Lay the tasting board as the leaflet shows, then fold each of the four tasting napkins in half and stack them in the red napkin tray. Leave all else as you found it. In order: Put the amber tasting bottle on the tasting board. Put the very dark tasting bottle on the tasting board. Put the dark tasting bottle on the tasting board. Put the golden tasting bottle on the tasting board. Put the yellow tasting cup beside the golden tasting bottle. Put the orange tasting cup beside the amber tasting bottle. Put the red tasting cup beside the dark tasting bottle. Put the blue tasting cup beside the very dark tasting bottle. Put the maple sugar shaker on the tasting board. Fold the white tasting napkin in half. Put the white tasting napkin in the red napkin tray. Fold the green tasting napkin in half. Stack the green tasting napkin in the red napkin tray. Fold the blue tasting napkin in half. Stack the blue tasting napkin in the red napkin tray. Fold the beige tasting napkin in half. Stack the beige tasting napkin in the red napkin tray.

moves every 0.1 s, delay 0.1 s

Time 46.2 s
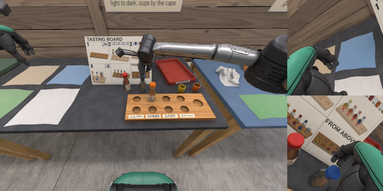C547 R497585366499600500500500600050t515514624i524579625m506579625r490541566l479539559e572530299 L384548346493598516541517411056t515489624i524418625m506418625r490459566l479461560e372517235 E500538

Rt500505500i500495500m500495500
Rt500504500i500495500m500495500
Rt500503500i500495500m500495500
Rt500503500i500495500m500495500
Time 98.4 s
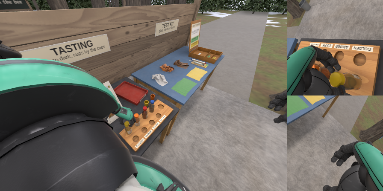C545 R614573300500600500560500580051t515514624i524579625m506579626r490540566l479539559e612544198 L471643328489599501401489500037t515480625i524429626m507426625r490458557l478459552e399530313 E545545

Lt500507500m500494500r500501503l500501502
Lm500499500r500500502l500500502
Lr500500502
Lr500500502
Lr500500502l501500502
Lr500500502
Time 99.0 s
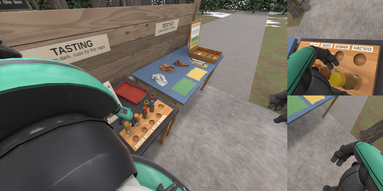C545 R614573300500600500560500580051t515514624i524579625m506579626r490540566l479539559e612544198 L471643328489599501401489500056t515489624i524418626m507417625r490459564l478460557e399530313 E545545

hold
Lr500501501l500500501
L500495499r500501501
L500486499
L500479500
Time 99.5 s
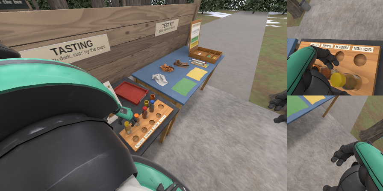C545 R614573300500600500560500580051t515514624i524579625m506579626r490540566l479539559e612544198 L471641328489599501401489500056t515489624i524418626m507417625r490460566l478461559e399529312 E545545

L500476500
L500480503
L501489510500499499500
L503495521501496498500
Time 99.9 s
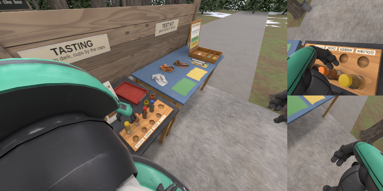C545 R614573300500600500560500580051t515514624i524579625m506579626r490540566l479539559e612544199 L471632329489599501401489499056t515489624i524418626m507417625r490460566l478461559e396525307 E545545

L505498533502494498500
L507498543503492498500
L510498549504491498500
L512498552505490498500
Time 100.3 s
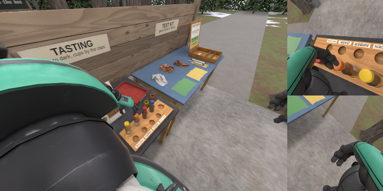C545 R614573300500600500560500580051t515514624i524579625m506579626r490540566l479539559e612544198 L474632344492600503401493489056t515489624i524418626m507417625r490460566l478461559e397527309 E545545

L514499552505489498500
L517499549505488498500
L519499542504489499500
L522502538504489499500
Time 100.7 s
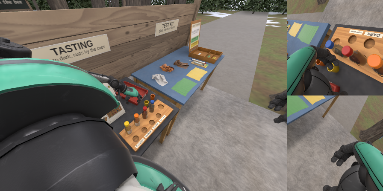C545 R614573300500600500560500580051t515514624i524579625m506579626r490540566l479539559e612544198 L480631365494599508404496473056t515489624i524418626m507417625r490460566l478461559e402533318 E545545

L525507537504488499500
L528512537503487499500
L529516536503486500500
L529520534503487500500
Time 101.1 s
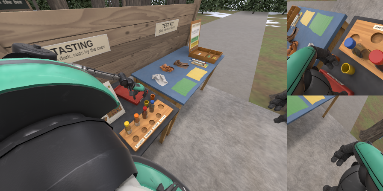C545 R614573300500600500560500580051t515514624i524579625m506579626r490540566l479539559e612544198 L491635381493599510410498456056t515489624i524418626m507417625r490460566l478461559e411540328 E545545

L526522530503489500500
L520524523503492500500e529518516
L514524515502495500500e523514511
L510525510e520514508
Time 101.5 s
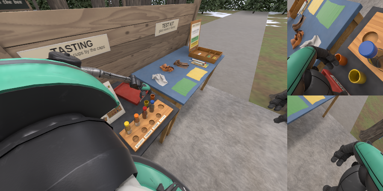C545 R614573300500600500560500580051t515514624i524579625m506579626r490540566l479539559e611544198 L501645392491599512417499444056t515489624i524418626m507417625r490460566l478461559e424549336 E545545

L506528505e518515506
L505526503
L503522501
L502514500
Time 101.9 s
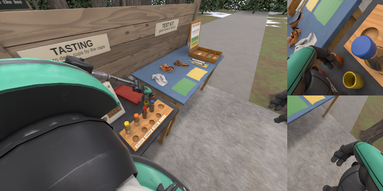C545 R614573300500600500560500580051t515514624i524579625m506579626r490540566l479539559e611544198 L504656395491599512418500443056t515489624i524418626m507417625r490460566l478461559e432555339 E545545

L500506500
hold
hold
hold
L499506501501499500500
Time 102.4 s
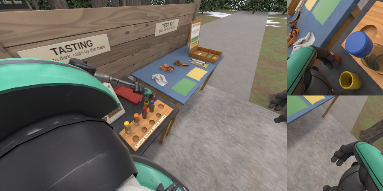C545 R614573300500600500560500580051t515514624i524579625m506579626r490540566l479539559e612544198 L504659395491599513418500443056t515489624i524418626m507417625r490460566l478461559e434557340 E545545

L498512501
L498517501
L499519501
L501517500
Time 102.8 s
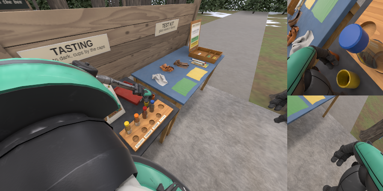C545 R614573300500600500560500580051t515514624i524579625m506579626r490540566l479539559e611544198 L504663395491599513418500442056t515489624i524418626m507417625r490460566l478461559e435560339 E545545

L500512500
L500506500
hold
hold
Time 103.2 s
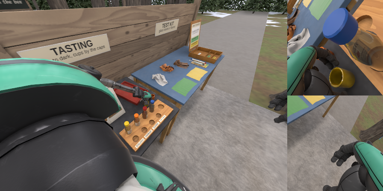C545 R614573300500600500560500580051t515514624i524579625m506579626r490540566l479539559e611544198 L504669395491599513418500442056t515489624i524418626m507417625r490460566l478461559e438563339 E545545

hold
Lt500495500i499505500m500505500
hold
Lt500495500i500505500m500505500
Lt500496500i500506500m500505500
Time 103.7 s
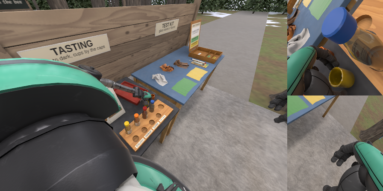C545 R614573300500600500560500580051t515514624i524579625m506579626r490540566l479539559e611544198 L504669395491599513418500442049t515486625i523422626m507421625r490460566l478461559e438564339 E545545

Lt500496500i500506500m500505500
Lt500496500i500506500m500505500
Lt500496500i500506500m500505500
Lt499496500i500502500m500505500
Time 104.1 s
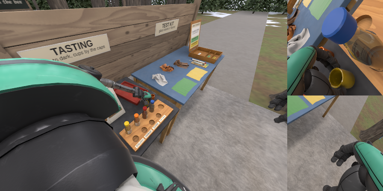C545 R614573300500600500560500580051t515514624i524579625m506579626r490540566l479539559e611544198 L504669395491599513418500442039t516481625i524428626m506427625r490460566l478461559e438564339 E545545

Lt499500500m500505500
Lm500505500
Lt501491499i499507499m500503499r500500499
Lt502481496i499510497m500506497r500500497l500500498
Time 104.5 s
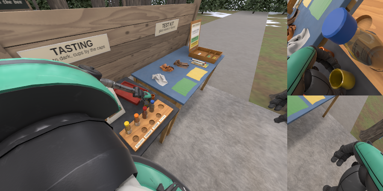C545 R614573300500600500560500580051t515514624i524579625m506579626r490540566l479539559e611544198 L504669395491599513418500442036t515482625i524430626m507432626r490460566l478461559e438564339 E545545

Li499509498l501500497
Lr500500497
Li499510498m499506498r500500497l501499498
Lm499507498l501500498
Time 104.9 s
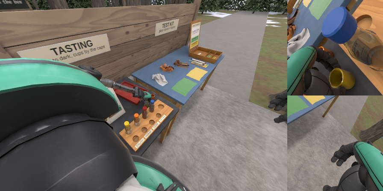C545 R614573300500600500560500580051t515514624i524579625m506579626r490540566l479539559e612544198 L504669395491599513418500442033t515479624i524430626m507432625r490460562l479460556e438564339 E545545

Lt501483496r500500497l500500498
Li499511497l500500498
Lt502482496r500499497l500500498
L500497500t502481496m500508497l500499498
L500493500i498511497r500499498l500499498
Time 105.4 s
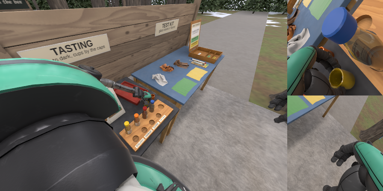C545 R614573300500600500560500580051t515514624i524579625m506579626r490540566l479539559e611544198 L504669395491599513418500442033t515479624i524431626m506432625r490460559l479460553e438564339 E545545

L500486500r500499498
L499479500t503480495i498512497l500499499
L500473500499500500500t503479495r499499499
L500469500r499498499
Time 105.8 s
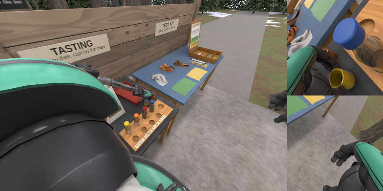C545 R614573300500600500560500580051t515514624i524579625m506579626r490540566l479539559e611544198 L504663395491599514418501442033t515479624i524431626m506432625r490459556l478459551e435560339 E545545

L501464499t503478495m500508497
L502457499i498513497m500509497
L503454500t503478494
L504454499
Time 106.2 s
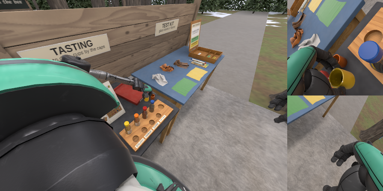C545 R614573300500600500560500580051t515514624i524579625m506579626r490540566l479539559e611544198 L504648395491599513418500442033t515479624i524431626m506432625r490457556l478458551e429552339 E545545

L505460497
L507469494
L512478486500502500500
L519483475500503500500
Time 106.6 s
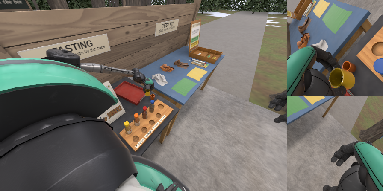C545 R614573300500600500560500580051t515514624i524579625m506579626r490540566l479539559e612544198 L507631394491599513418500442032t516479624i524431626m506432625r490457556l478458551e424547337 E545545

L523487466500504500500
L525490462500504500500e502496502
L523495460500504500500
L520500460500505500500
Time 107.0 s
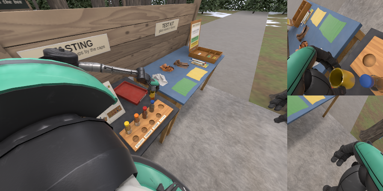C545 R614573300500600500560500580051t515514624i524579625m506579626r490540566l479539559e612544198 L515626381492599514415500447032t516479624i524431626m506432625r490457556l478458551e424546337 E545545

L515507458499505500500
L511510457499505500500
L506512458500506500500
L500514461500506500500
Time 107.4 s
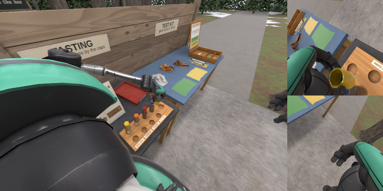C545 R614573300500600500560500580051t515514624i524579625m506579626r490540566l479539559e611544198 L522628363493599514412500453032t516479624i524431626m506432625r490457556l478458551e425547338 E545545

L492516465499506500500
L484517471499506500500
L479519475500507500500
L477522474500508500500
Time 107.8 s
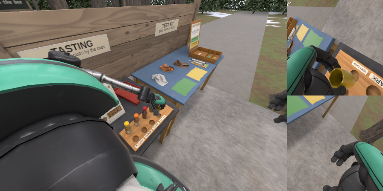C545 R614573300500600500560500580051t515514624i524579625m506579626r490540566l479539559e611544198 L519634349494599514408500461032t516479624i524431626m506432625r490457556l478458551e423549336 E545545

L475525473500508500500
L475525473500507500500
L474524473499506500500
L475522473499505500500t501478495
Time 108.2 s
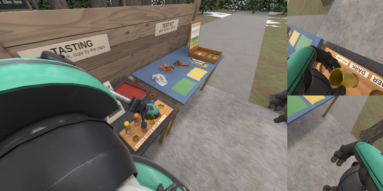C545 R614573300500600500560500580051t515514624i524579625m506579626r490540566l479539559e612544198 L509644337496599515404500472032t516479624i524431626m506432625r490457556l478458551e418548333 E545545

L475520475500504501500
L477516477
L478514479500501500500
L478512481
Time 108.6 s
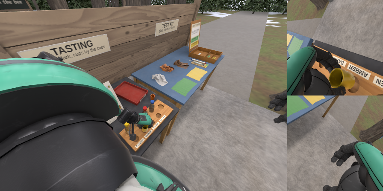C545 R614573300500600500560500580051t515514624i524579625m506579626r490540566l479539559e612544198 L499653327496599515403500477033t515479624i524431626m506432625r490457556l478458551e415548330 E545545

L478510483
L479509484
L481507486
L484505490
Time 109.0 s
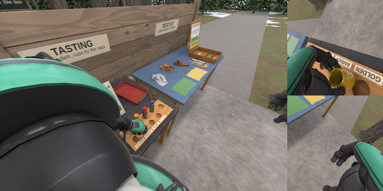C545 R614573300500600500560500580051t515514624i524579625m506579626r490540566l479539559e612544198 L489657319497599515403500478033t515479624i524431626m506432625r490457556l478458551e413548329 E545545

L490502494
L496501497
hold
hold
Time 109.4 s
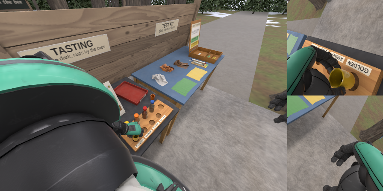C545 R614573300500600500560500580051t515514624i524579625m506579626r490540566l479539559e612544198 L485659316497599515403500477033t515479624i524431626m506432625r490457556l478458551e412547328 E545545

hold
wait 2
L500500501t503478494m499508497
hold
hold
